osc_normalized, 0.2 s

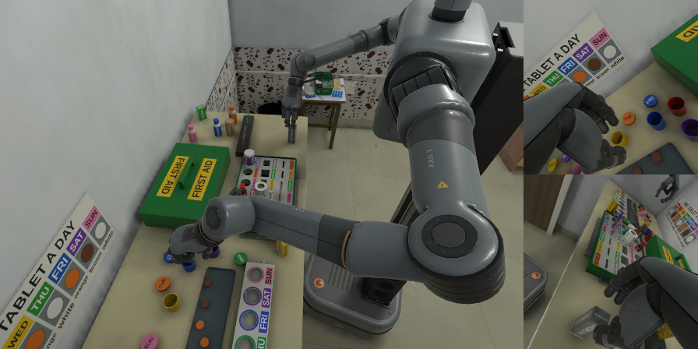R 420 -195 117, 0 0 -100, -1 100 0, 41, tips 17 18 123, 26 76 124, 6 76 124, -13 40 66. L 440 500 195, 0 0 -100, -95 -30 0, 29, tips 17 -24 124, 26 -70 125, 6 -69 125, -13 -40 66. Base. Camera 147 749 833, 28 -63 -73, -92 -39 -2

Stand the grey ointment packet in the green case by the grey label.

[0.000, 0.000, 0.000, 0.000, 0.000, 0.000, 0.14, 0.000, 0.000, 0.000, 0.000, 0.000, 0.000, 0.000, 0.000, 0.000, 0.000, 0.000, 0.000, 0.003, 0.001, -0.005, 0.000, 0.000, 0.000, 0.40, 0.000, 0.000, 0.000, 0.000, 0.000, 0.000, 0.000, 0.000, 0.000, 0.000, 0.000, 0.000, 0.000, 0.000, 0.000]
